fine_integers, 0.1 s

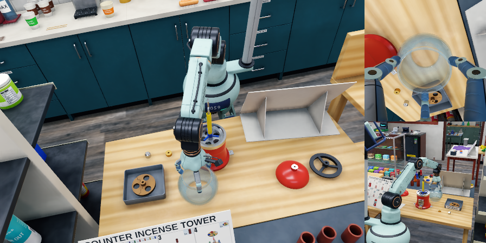R 557 -218 131, -1 0 -100, 50 -87 -1, 104, tips 0 -63 147, 52 30 147, -50 28 147. Base. Camera 1082 -255 939, -71 3 -70, 16 98 -12
55749,-21805,13103,-30317,-8104,141,10377,0,-6266,14732,5229,2950,14694,-4952,2814,14672,0,0,0

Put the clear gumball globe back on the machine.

55751,-21795,13415,-30319,-8105,134,8877,0,-3448,14541,1379,791,14007,-1141,660,13776,0,-15,0
